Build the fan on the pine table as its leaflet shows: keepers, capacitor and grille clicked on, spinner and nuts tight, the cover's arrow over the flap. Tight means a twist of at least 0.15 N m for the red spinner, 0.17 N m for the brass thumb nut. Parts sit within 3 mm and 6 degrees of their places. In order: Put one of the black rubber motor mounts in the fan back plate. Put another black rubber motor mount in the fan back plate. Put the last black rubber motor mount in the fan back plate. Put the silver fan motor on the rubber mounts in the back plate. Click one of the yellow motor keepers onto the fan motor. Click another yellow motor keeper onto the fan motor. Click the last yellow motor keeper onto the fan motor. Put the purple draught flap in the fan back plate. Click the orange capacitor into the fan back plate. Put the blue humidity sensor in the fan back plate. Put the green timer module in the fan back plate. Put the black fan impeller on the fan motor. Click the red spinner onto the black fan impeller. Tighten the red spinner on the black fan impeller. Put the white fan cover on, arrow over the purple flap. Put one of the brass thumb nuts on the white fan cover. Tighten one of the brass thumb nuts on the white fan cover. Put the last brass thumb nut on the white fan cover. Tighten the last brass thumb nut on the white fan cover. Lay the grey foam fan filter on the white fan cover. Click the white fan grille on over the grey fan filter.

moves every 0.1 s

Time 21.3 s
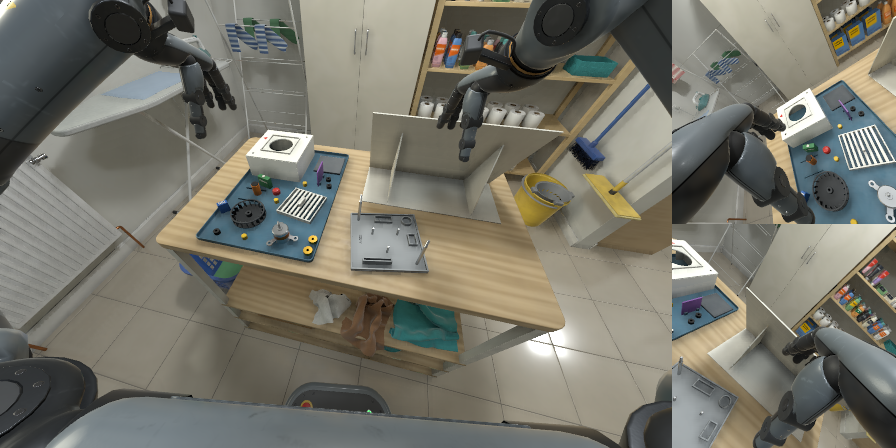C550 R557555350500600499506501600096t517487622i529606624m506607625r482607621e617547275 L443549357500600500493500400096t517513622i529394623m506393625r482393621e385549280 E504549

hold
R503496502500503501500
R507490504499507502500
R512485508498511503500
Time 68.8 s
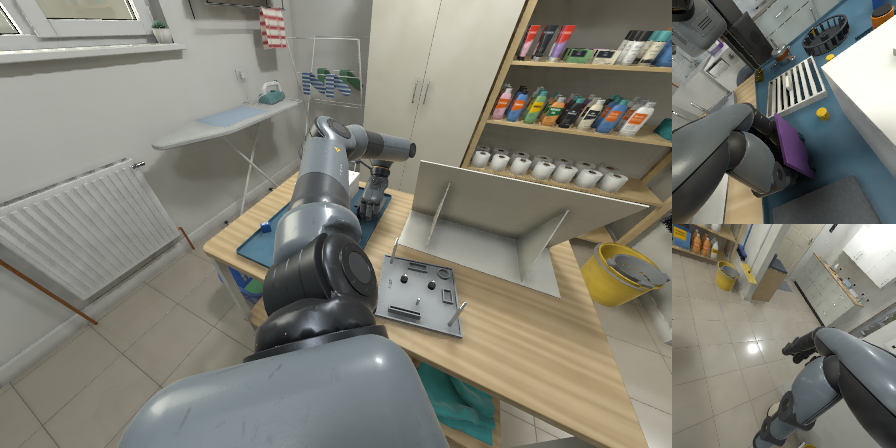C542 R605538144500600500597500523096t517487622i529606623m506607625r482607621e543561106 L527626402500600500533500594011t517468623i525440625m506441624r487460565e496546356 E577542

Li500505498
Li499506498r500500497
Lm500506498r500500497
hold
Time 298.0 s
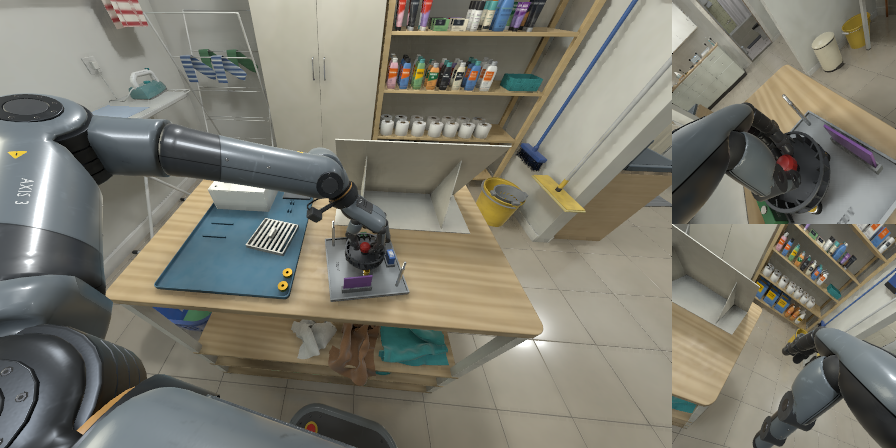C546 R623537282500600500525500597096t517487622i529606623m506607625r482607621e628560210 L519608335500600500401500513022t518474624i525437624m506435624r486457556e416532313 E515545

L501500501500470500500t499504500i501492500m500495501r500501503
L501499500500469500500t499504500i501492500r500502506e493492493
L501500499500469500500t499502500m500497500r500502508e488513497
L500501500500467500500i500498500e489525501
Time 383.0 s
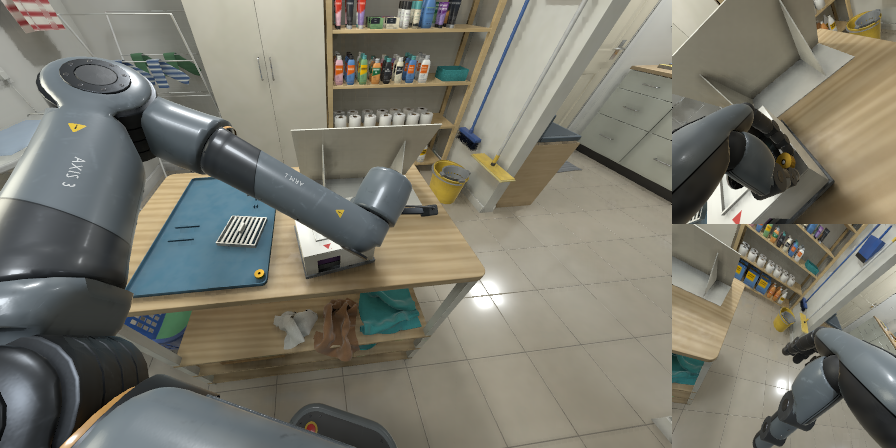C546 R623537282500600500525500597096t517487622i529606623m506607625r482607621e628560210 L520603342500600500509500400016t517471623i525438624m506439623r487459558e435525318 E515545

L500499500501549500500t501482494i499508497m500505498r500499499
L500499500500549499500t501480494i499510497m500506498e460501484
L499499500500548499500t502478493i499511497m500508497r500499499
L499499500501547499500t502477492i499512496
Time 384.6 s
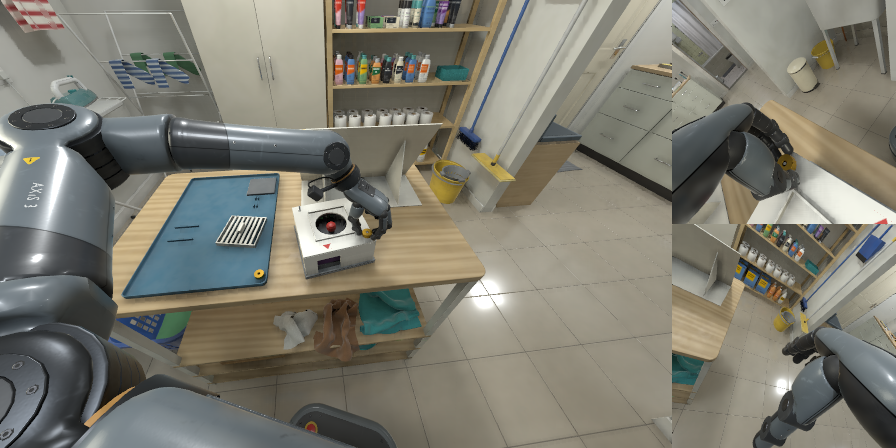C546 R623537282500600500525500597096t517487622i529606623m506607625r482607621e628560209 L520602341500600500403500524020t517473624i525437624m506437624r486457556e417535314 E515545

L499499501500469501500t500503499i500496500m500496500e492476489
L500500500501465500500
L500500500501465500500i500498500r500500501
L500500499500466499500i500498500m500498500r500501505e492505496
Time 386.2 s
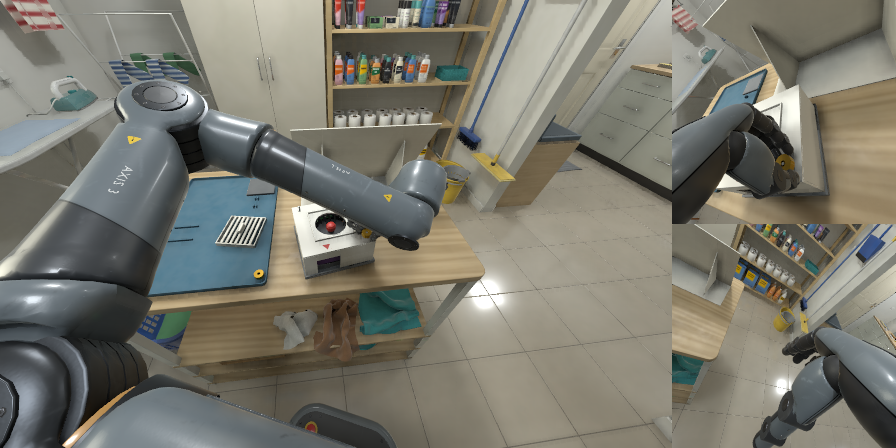C546 R623537282500600500525500597096t517487622i529606623m506607625r482607621e628560210 L520603342501600501564500424021t516473624i525436625m506435624r487460567e447531322 E515545

L498501499499478501500t501493498i500503499m500501499r500500499e522482495
L498500500499490500500t502482495i499507497m500505497r500500497
L499500500t502478493i499509496m500507496
L499500500500500501500t502480494r500500497
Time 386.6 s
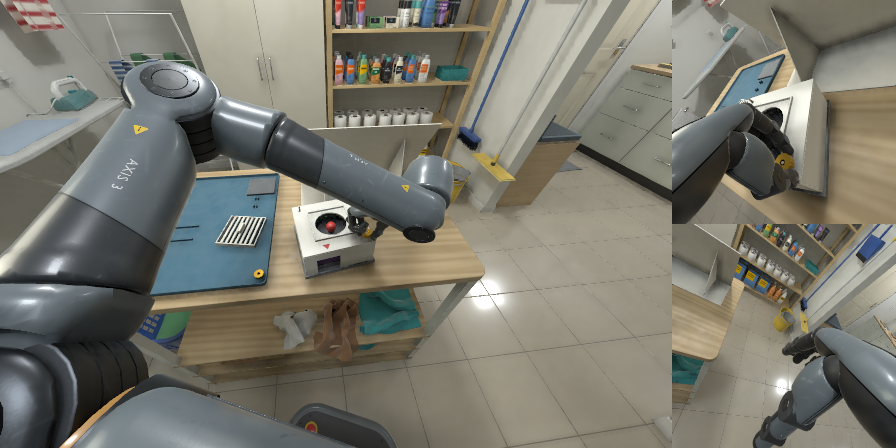C546 R623537282500600500525500597096t517487622i529606623m506607625r482607621e628560210 L520603342500600500578500438016t517471623i525439624m506437623r487460564e453527320 E515545

Lt502477492i499510496m500508497r500500497
Lt503473490i499512496m500510496r500500497
L498499500500503500500t503472490r500500497
L498499500500509500500t503473490r500500497
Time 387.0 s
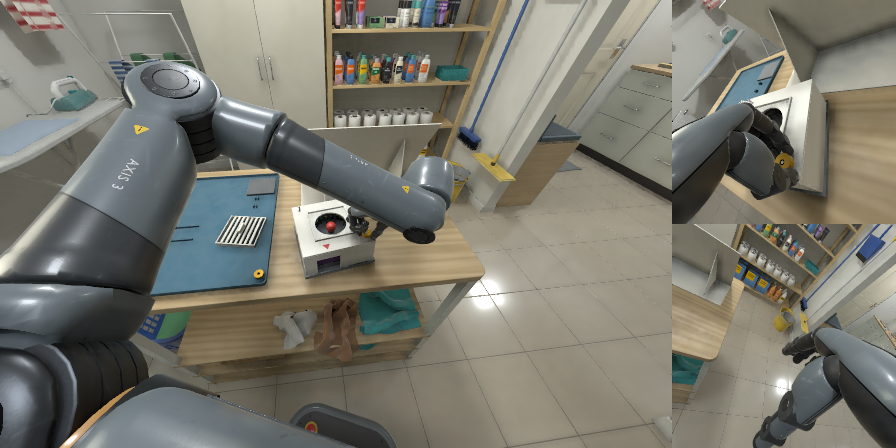C546 R623537282500600500525500597096t517487622i529606623m506607625r482607621e628560210 L520603342500600500577500436015t517470623i525439624m506437623r487460561e453527320 E515545

L498499500500520500500t502475491
L497499500500534500500t502477492i499510497m500509497r500499497e474493497
L497499500500544500500t502479493i499509497m500508497
L497499500501548500500t501480493i499508497m500507497e459495493
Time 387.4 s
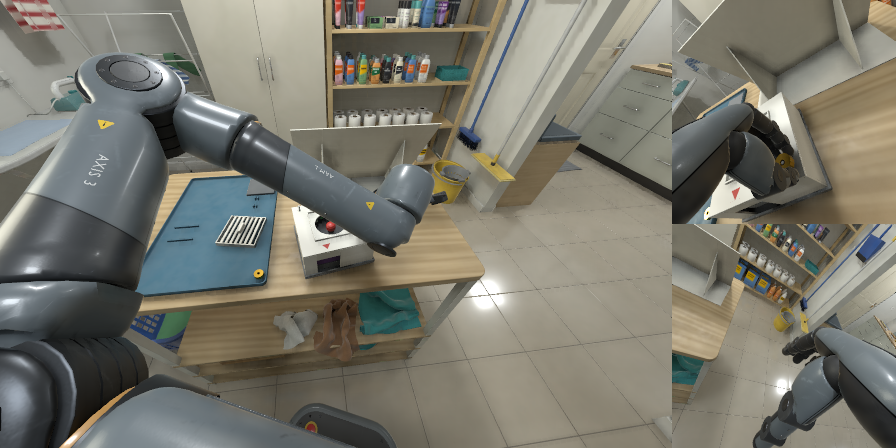C546 R623537282500600500525500597096t517487622i529606623m506607625r482607621e628560210 L520603342500600500534500406016t517470623i525439624m506437624r487459557e443525320 E515545

R498499501 L498500500501548500500t501482494i499508497m500506497r500499499
L498499501500548500500t500484495i499507498m500505498e455501489
L498499501500549500500r500498499
R500500500 L498499501501549499500t500483495i499508497e459502484
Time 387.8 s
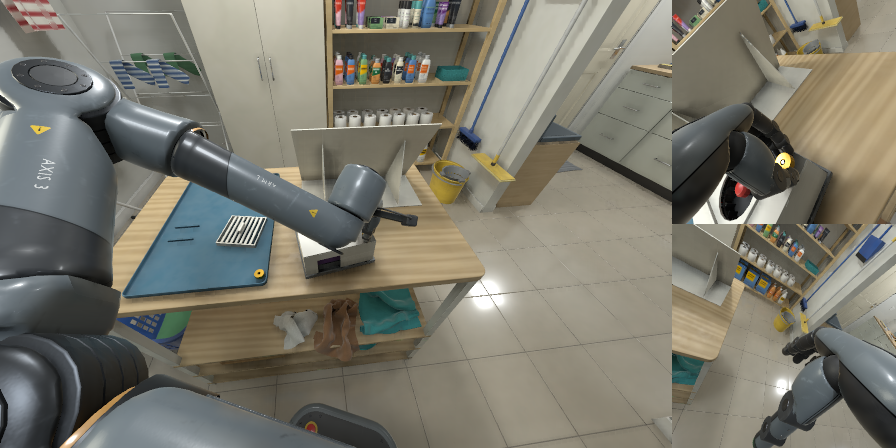C546 R623537283500600500525500597096t517487622i529606623m506607625r482607621e628560210 L520603342499600499472499404016t517471623i525438624m506437623r486458557e426525315 E515545

L498499501501548499500
L499499501500548500500
L499499500500545500500t500481494i499510497m500507498e489489489
L499499500501538499500t501480493m500507497e500482492
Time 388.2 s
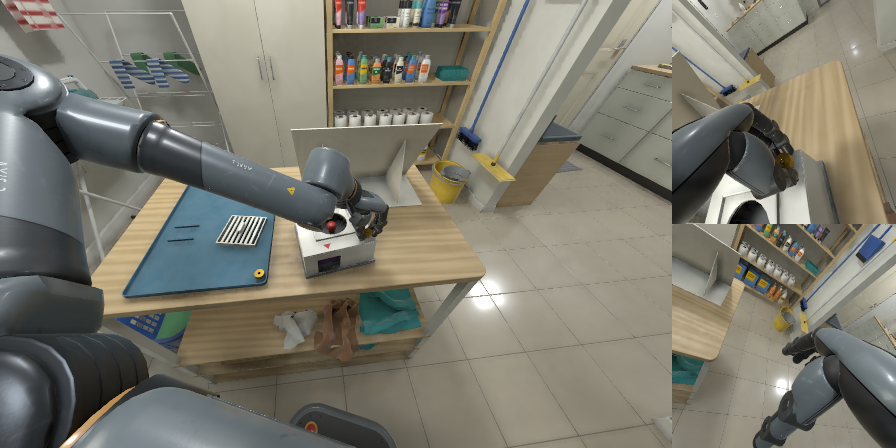C546 R623536282500600500525500597096t517487622i529606623m506607625r482607621e628560210 L520603341499600500413499451016t517470623i525438624m506437624r486457556e417523310 E515545

L500499501501532499500m500508497
L500499502500530499500e504498502
L500499502500531500500t501481494e498520508
L500499501501533500500e495536512
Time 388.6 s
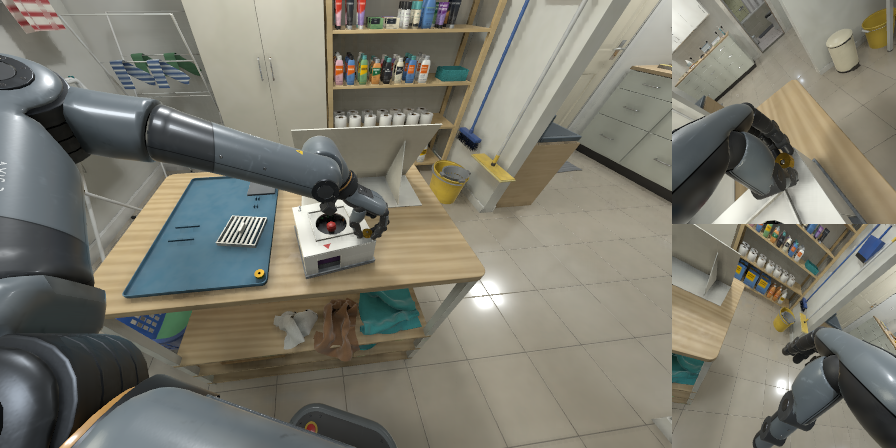C546 R623537282500600500525500597096t517487622i529606623m506607625r482607621e628560210 L520603341499600500400499494016t517470623i525438624m506437624r486457556e418523311 E515545

L500498501500533499500t500486496i499507498m500505498e498540513
L500498501500529499500t500495499i500502499m500502499
L501498500500522499500t500501500i500499500m500499500
L501497500500507499500t500501500i500499500m500499500
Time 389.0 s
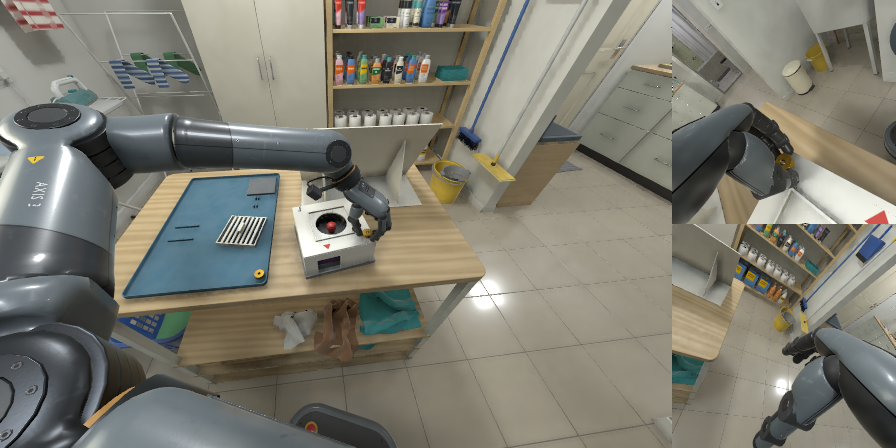C546 R623537282500600500525500597096t517487622i529606623m506607625r482607621e628560209 L520603341500600500404500529018t517472624i525437624m506436624r486457556e419535315 E515545

L501496500501491500500t500501500i500498500m500498500
L500498501501477501500t500501499i500497500m500497500
L500499501501469500500t500503499i500496500m500496500e492478489
L500500500500466500500
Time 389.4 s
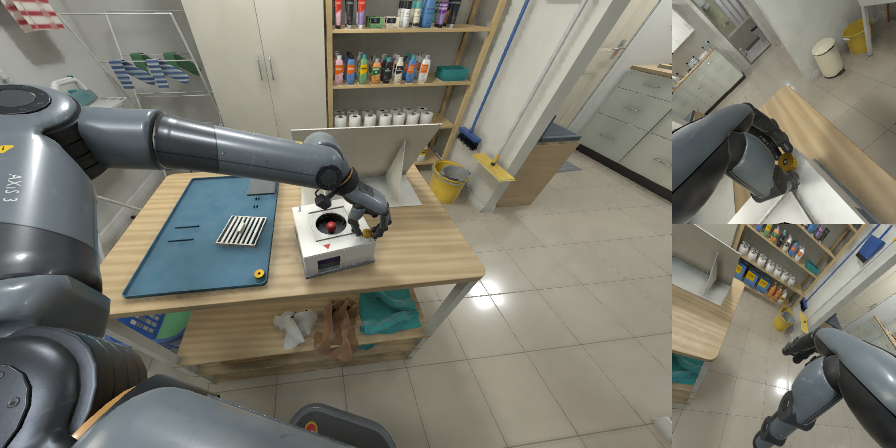C546 R623537282500600500525500597096t517487622i529606623m506607625r482607621e628560210 L520602342499600500400499500024t517474623i525434625m506433624r486457556e416530312 E515545

L500499499500466500500t500502500i500496500r500501502
L500500499500467499500m500499501r500502506e492503496
L500500500500465499500m500499501r500503506
L500501501500460499500r500502507
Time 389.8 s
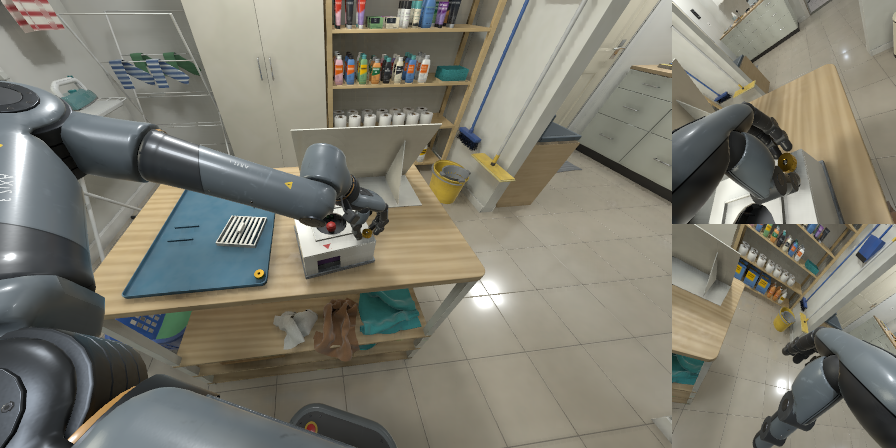C546 R623537282500600500525500597096t517487622i529606623m506607625r482607621e628560210 L520602341499600499417499444029t517476623i526431625m506431625r487459562e413529310 E515545

L501500501501455500500m500499500r500501505
L501500501501453500500r500500504
L501500501500452500500
L500500501500452500500e537500516
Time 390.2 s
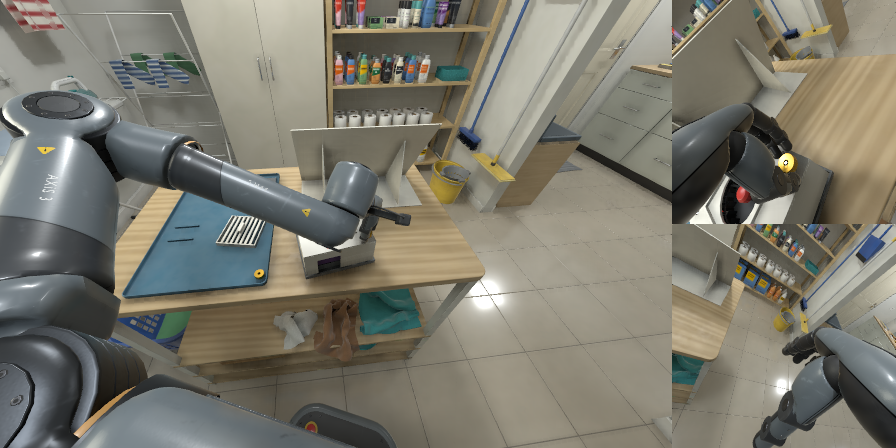C546 R623537282500600500525500597096t517487622i529606623m506607625r482607621e628560210 L520602342500600500465500406029t517476623i526430625m506430625r487460566e421532315 E515545

L500500501500452500500
L500500501500452501500
L500501500499452501500t500497501i500504500m500505500e544502511
L500501500499452501500t500501501i500505500
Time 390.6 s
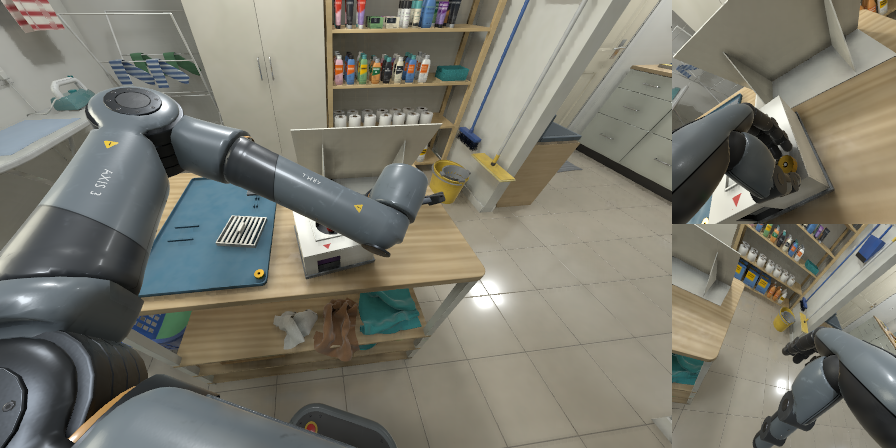C546 R623537282500600500525500597096t517487622i529606623m506607625r482607621e628560210 L520602343501600500536500407028t517476623i526431625m506431625r487460566e439533321 E515545

L500501499499457502500m500505500e539495503
L499503498499467502500i500505500m500504500e533483497
L499502499500479501500t500492498i500502499m500502499e522482495
Lt501481495i499507498m500506497r500500498
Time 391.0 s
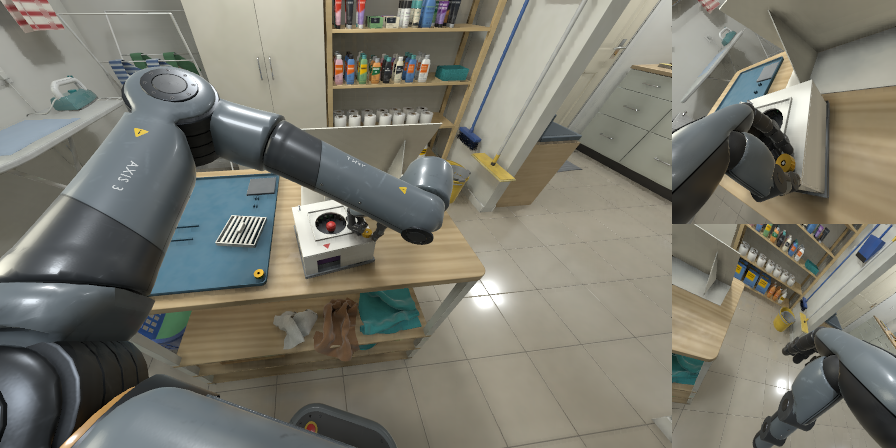C546 R623537282500600500525500597096t517487622i529606623m506607625r482607621e628560210 L520603342500600501577501436022t517476624i525437624m506437624r487460566e452528321 E515545

Lt503471491i499511496m500511495r500500497
L499500500499501500500t503470489i499512496m500513494
Li499512496r500500497
L499499501m500513494r500500497
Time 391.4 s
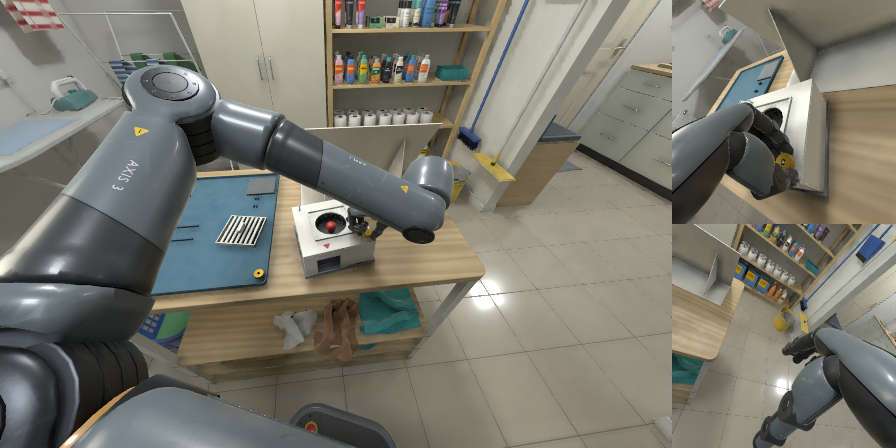C546 R623537282500600500525500597096t517487622i529606623m506607625r482607621e628560210 L520603342500600500577500437015t517470623i525439624m506438623r487460563e453528321 E515545

hold
L498499500500502500500t503474490i499511496m500512495r500500497
L498499500500508500500t503476492i499510497m500511496
L499499501500518500500t502478492i499509497m500510496r500499497
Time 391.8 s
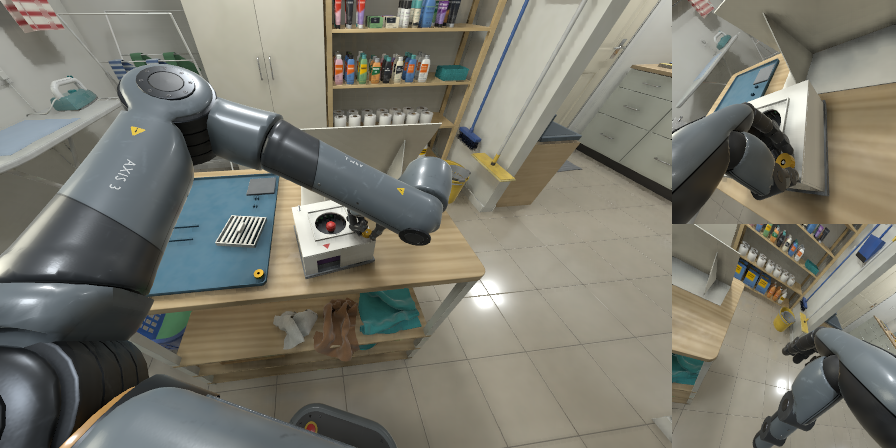C546 R623537282500600500525500597096t517487622i529606623m506607625r482607621e628560210 L520603342500600500572500430016t517470623i525439624m506438624r487460559e451527321 E515545

R498499500 L499499501501533500500t502479493e477492497
L498500500501544500500t502481494i499508497m500509496r500499498
R499500500 L499499500500548500500t502482495i499507498m500508497r500499498
L499499500500548500500e456499491
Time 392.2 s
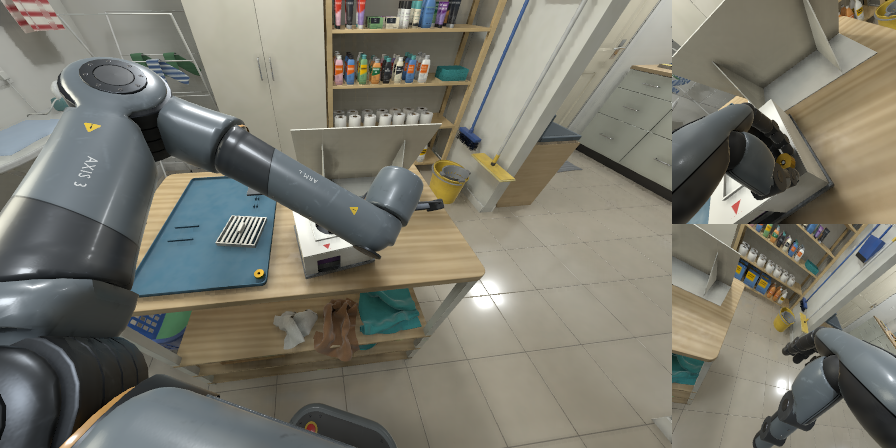C546 R623537282500600500525500597096t517487622i529606623m506607625r482607621e628560210 L520603342499600500516500401016t517471623i525439624m506438624r487458557e439525319 E515545

L499499500501548499500t501483495r500499499
L499499500500549499500i500506498m500507497e456502486
L499499500500549500500
L499499500501548500500
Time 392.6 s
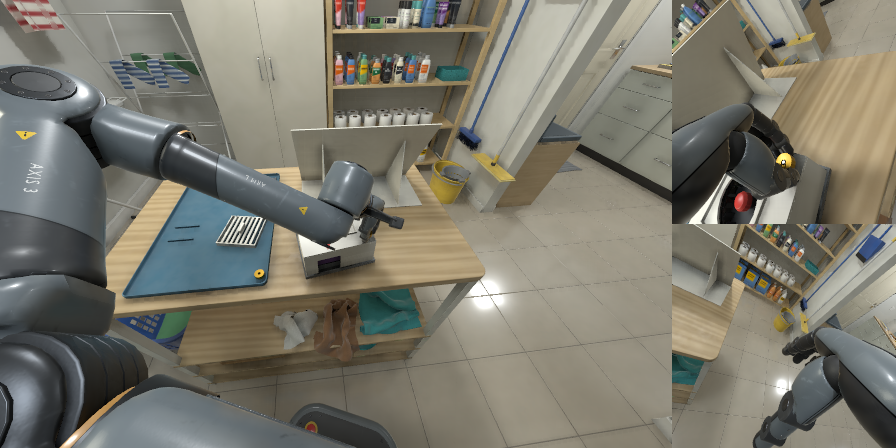C546 R623537282500600500525500597096t517487622i529606623m506607625r482607621e628560210 L520603342499600499454499411016t517471623i525438624m506438624r486457556e422526314 E515545

L499499500501547499500e477496486
L499499500500545499500t501481494i499508497m500509496
L499499500500539499500e500483492
L500499500500533499500t501481494i499509497
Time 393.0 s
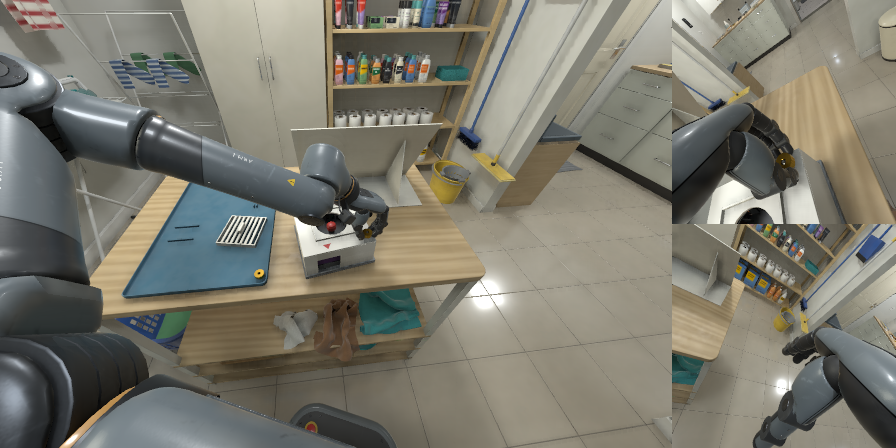C546 R623537282500600500525500597096t517487622i529606623m506607625r482607621e628560210 L520603341499600500408499462016t517470623i525438624m506438624r486457556e416522309 E515545

L500499500501531500500t501480493m500510496e504498502
L500499500501531500500i499510497e498520508
L500499500500533500500e496536512
L500498500500533499500t501486496i500507498m500507497e500539513
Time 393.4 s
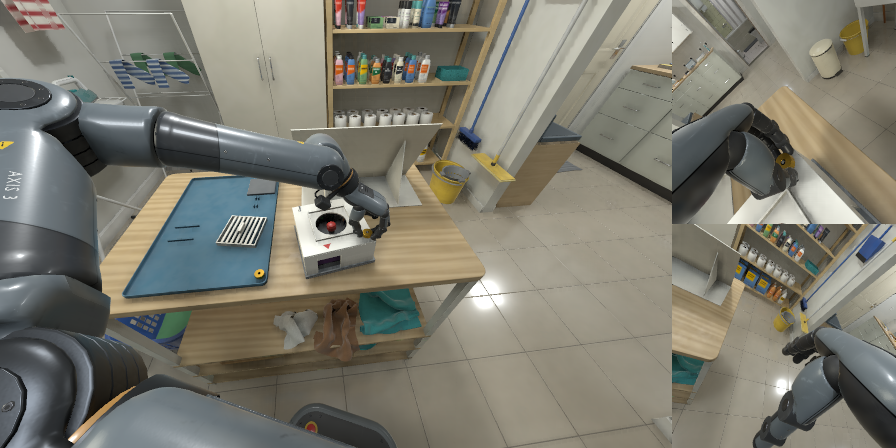C546 R623537282500600500525500597096t517487622i529606623m506607625r482607621e628560210 L520603341499600500400499508016t517470623i525438624m506437624r486457556e417529312 E515545

L500498500500529499500t500496499i500502499m500502499
L500498500500521499500t500501500i500499500m500499500
L500497500500505500500t500501500i500499500m500499500
L500496500500488500500t500501500i500498500m500498500
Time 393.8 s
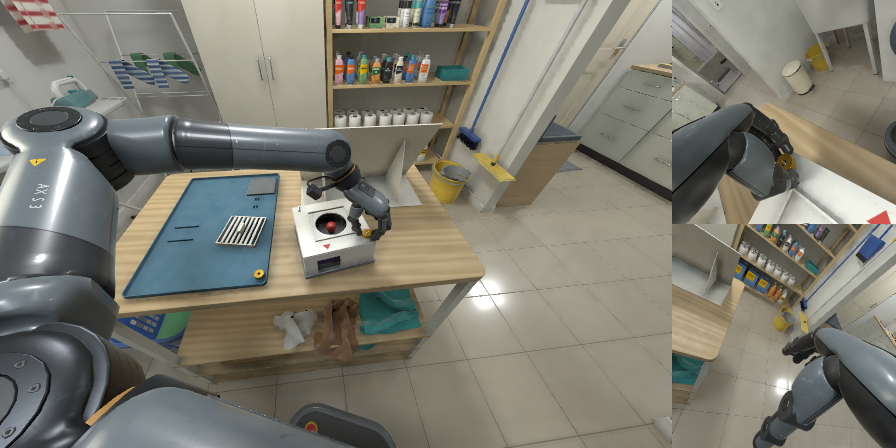C546 R623537282500600500525500597096t517487622i529606623m506607625r482607621e628560209 L520603341500600500404500529020t517473624i525437624m506436624r486457556e418536315 E515545

L500497500500475500500t500502500i500497500m500498500e492483491
L500500500500468500500t500503500i500496500m500496500
L500500500501466500500
L500500500500466500500i500498500m500497500r500501503
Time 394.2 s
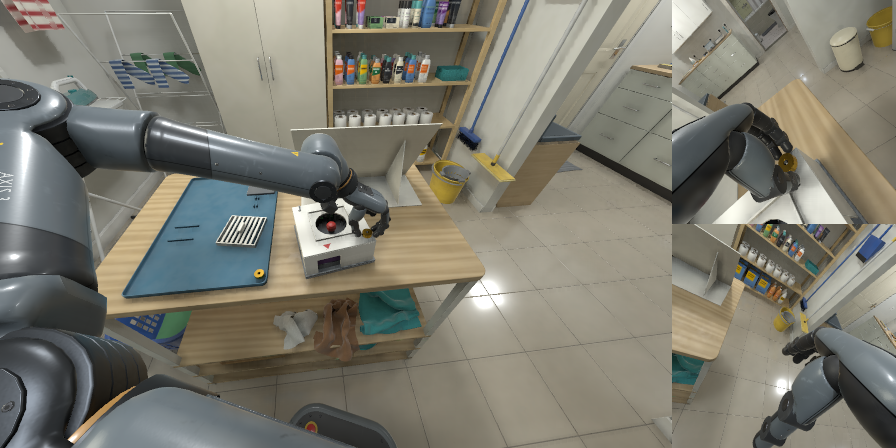C546 R623537282500600500525500597096t517487622i529606623m506607625r482607621e628560210 L520602342499600500401499486026t517475624i525433624m506433624r486457556e415528311 E515545

L500500499500466500500i500498500m500498500r500501505e494506498
L500501500500463500500r500500506
L500501501500458499500m500499500r500501506
L501500501501454499500i500499500r500501505
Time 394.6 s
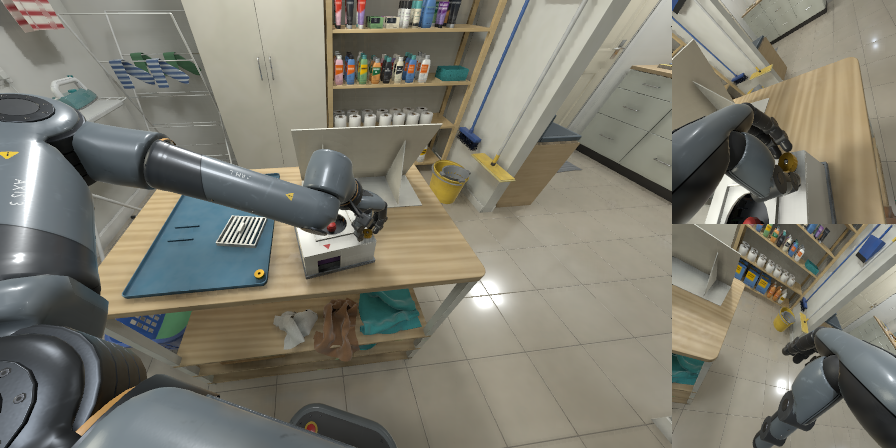C546 R623537282500600500525500597096t517487622i529606623m506607625r482607621e628560210 L520602341500600499430499428028t517476624i526431624m506431624r487459563e414532311 E515545

L501500501501453500500r500501504
L501500501500453500500
L500500501500452500500
L500500501500452501500e543498515
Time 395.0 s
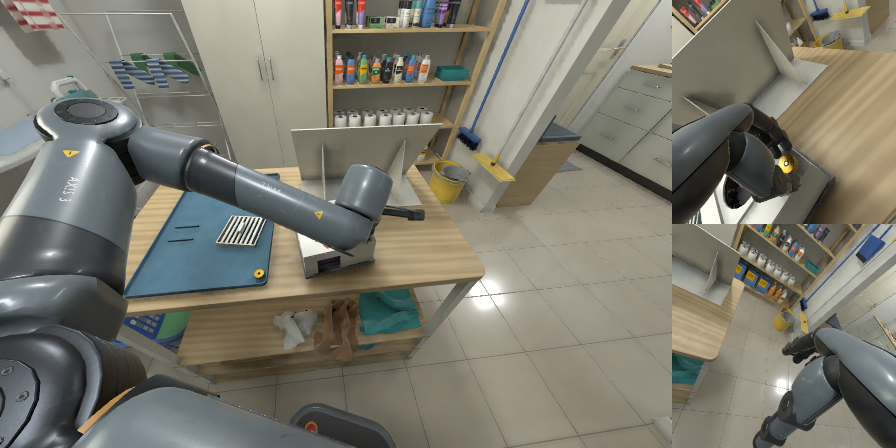C546 R623537282500600500525500597096t517487622i529606623m506607625r482607621e628560210 L520602342501600500495500400029t517476624i526431624m506430624r487459566e425535318 E515545

L500500500500452501500e546494512
L500501500500452501500t500495500i500503500m500505500
L500501500499452501500e544497506
L500502499498458501500t500499500m500505500e540485500
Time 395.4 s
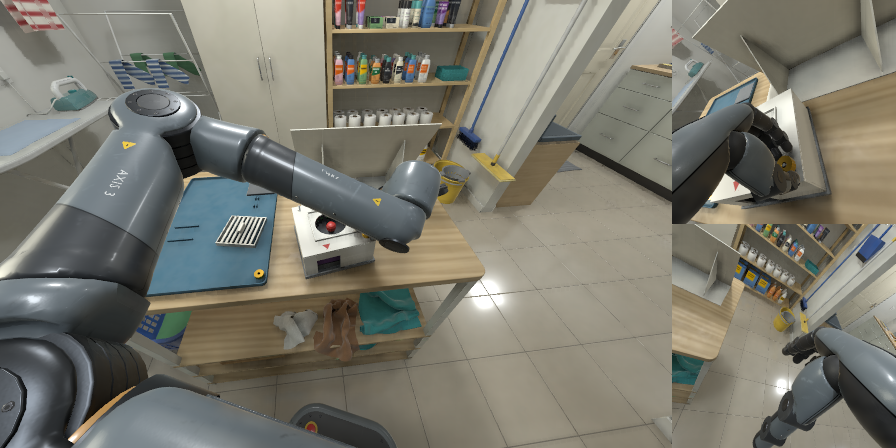C546 R623537282500600500525500597096t517487622i529606623m506607625r482607621e628560210 L520602343501600500561500421023t517474624i525433624m506435624r487459566e444534322 E515545

L499502499499469502500t500501500i500503501m500504500e533477495
R498499500 L497501499500481501500i500503501m500500501e520483495
L498500499500492500500i500504500m500499500
R499499500 Lt501492499m500503499
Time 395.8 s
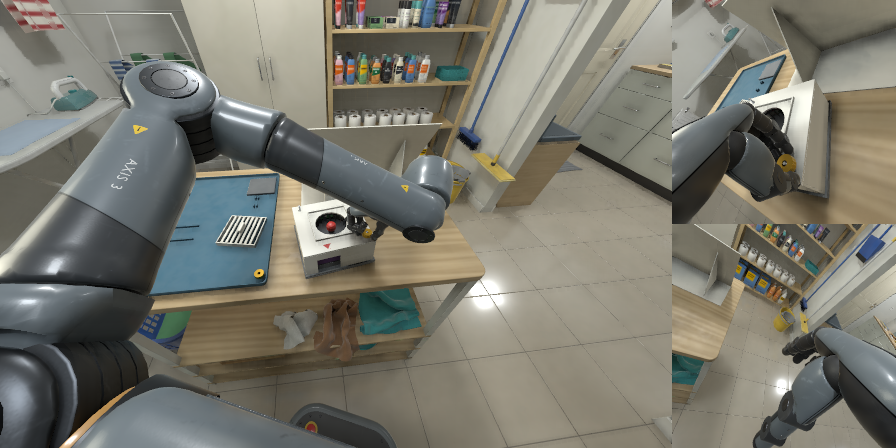C546 R623537283500600500525500597096t517487622i529606623m506607625r482607621e628560210 L520603343500600501579500438022t516475624i525437625m506436625r487459566e453527321 E515545

L501500500t502480495i499508498m500509497r500500498
Lt503470489i499512495m500514494r500500497
Lt504470488i499513495m500513494
L499500501500504500500t503474491r500500497
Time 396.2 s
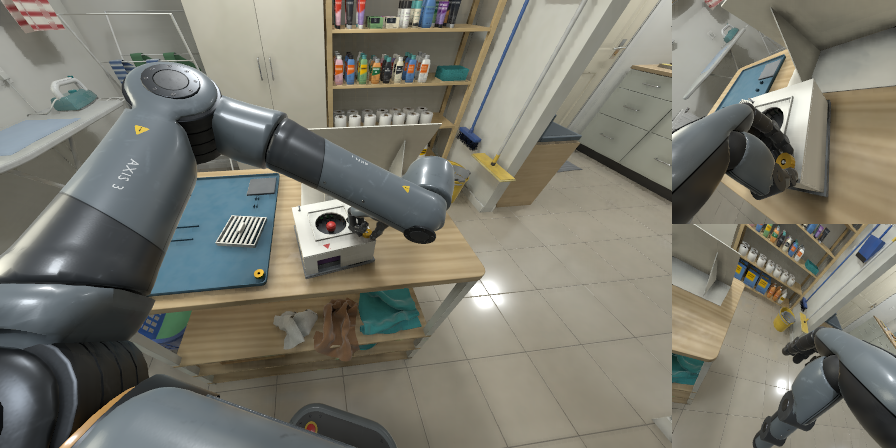C546 R623537283500600500525500597096t517487622i529606623m506607625r482607621e628560210 L520603342500600500578500437015t516470623i525439624m506439624r487459564e453527321 E515545

L499499501500510500500t503476491i499511496m500513495r500500497
L500499501500522500500t503477492i499510497m500512496
L500500501500536500500t503479493i499509497m500510496r500500497e474493497
L500500500500545499500t502482495i499507498m500509497
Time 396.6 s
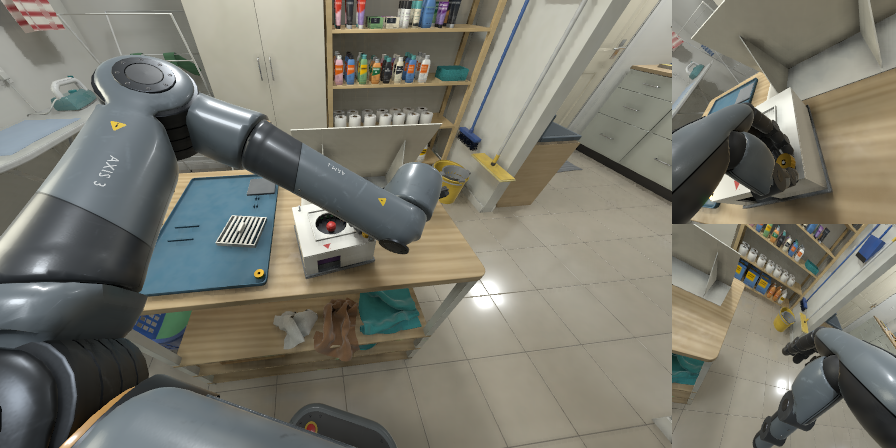C546 R623537283500600500525500597096t517487622i529606623m506607625r482607621e628560210 L520603342499600500547500412015t517471623i525439624m506439624r487459560e447525320 E515545

L500500500500548499500t502484495i500506498m500507497r500499497
L500500500501548499500t501486496i500505498e456498491
L500499500501548500500t501487497i500504499m500506498r500499498
L500499500500548500500t501488497r500499498
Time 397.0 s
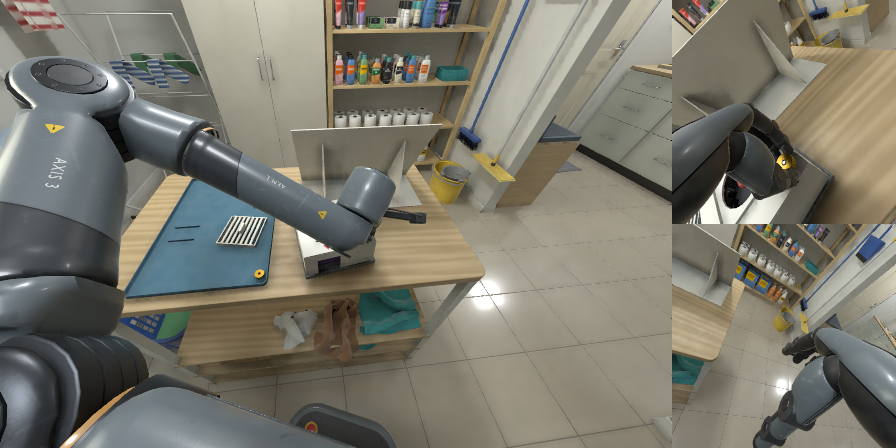C546 R623537282500600500525500597096t517487622i529606623m506607625r482607621e628560210 L520603342499600500485500401016t517471623i525438624m506439624r487458558e429525316 E515545

L500499500500548499500t501486496i500505498m500506497e460502484
R500500500 L500499500500548499500
L500499499500547499500t500487496i500505498
L500499499500543499500t500485496i499506498m500507497e492487490
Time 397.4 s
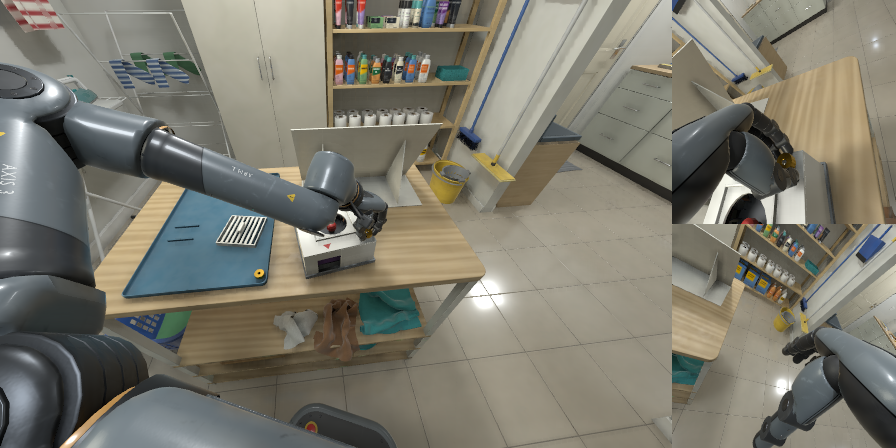C546 R623536282500600500525500597096t517487622i529606623m506607625r482607621e628560210 L520603341499600500419499441016t518471623i525438624m506439624r486457556e417525310 E515545

L500499499500537499500t501481494i499509498m500509496
L501499499500531499500t501480494m500510496
L501499500500529500500i499510497e504501503
L500499500501531500500i499509497e500521509
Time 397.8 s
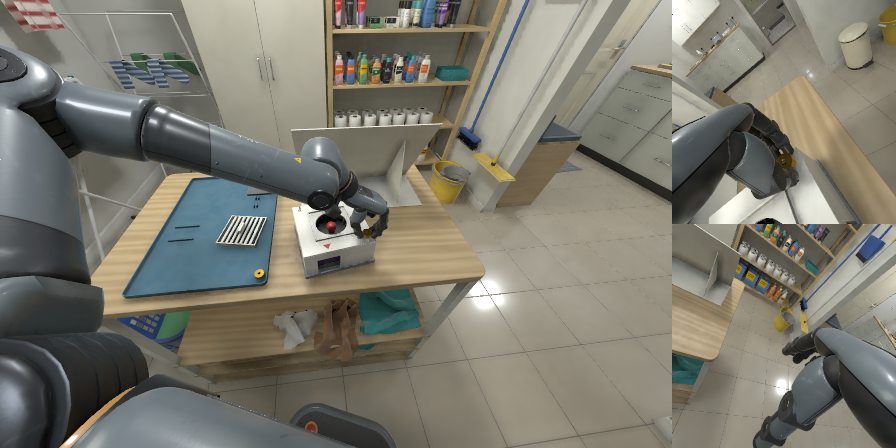C546 R623537282500600500525500597096t517487622i529606623m506607625r482607621e628560210 L520603342499600500401499485015t517471623i525438624m506439624r486457556e418521310 E515545

L500499499500533500500t501482494i499508497m500509496e496536512
L500498499500532500500t500489497i500504499m500505498e500539513
L500498499500527500500t500497500i500501500m500501500
L500498499500519500500t500501500i500499500m500499500
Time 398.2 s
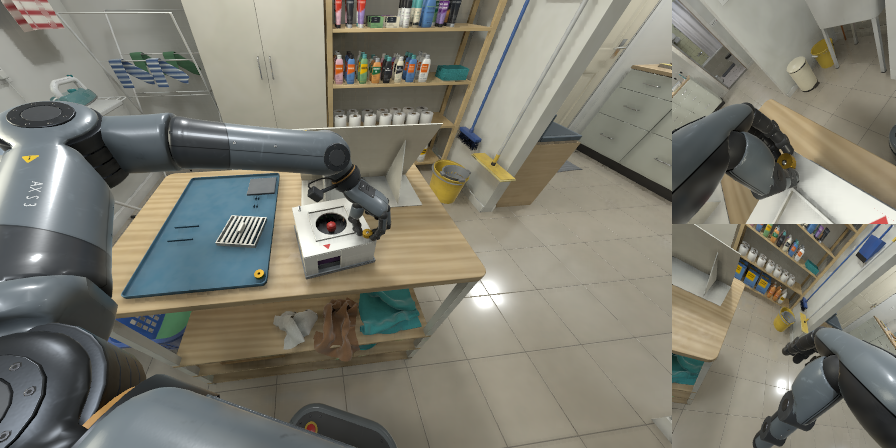C546 R623537282500600500525500597096t517487622i529606623m506607625r482607621e628560209 L520603341500600500404500528017t517472624i525438625m506438625r486457556e418535314 E515545

L500497499500503500500t500501500i500499500m500499500
L500497500499487500500t500501500i500498500m500498500
L500499500500474501500t500501500i500497500m500497500e492482491
L500500500500467501500t500504500i501494500m500494500r500501503
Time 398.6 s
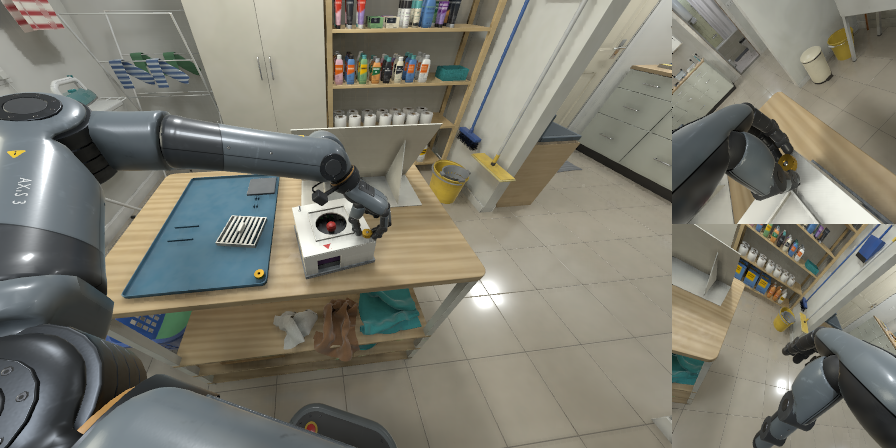C546 R623537282500600500525500597096t517487622i529606623m506607625r482607621e628560210 L520602341499600500401499511021t517474624i525436624m506436625r486457556e417532313 E515545

L500500500500465500500t500504499m500494500r500502506e493478489
L500500500500466499500t500502499r500503507
L500500499500467499500i500498500r500501506e491508497
L499501500500464500500t500499500r500500505
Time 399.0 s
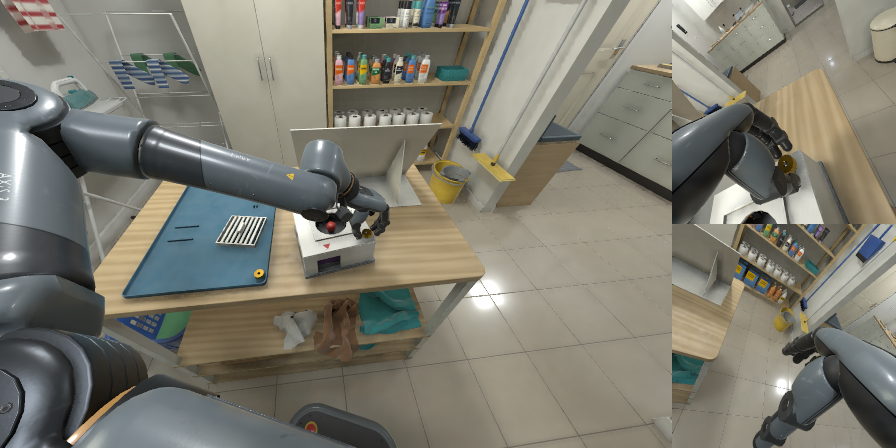C546 R623537282500600500525500597096t517487622i529606623m506607625r482607621e628560210 L520602341499600499408499461030t517477623i526431624m506431625r487460563e413528310 E515545

L499501501501459500500
L501500501501455500500
L501500501500453499500
L501500501500452500500
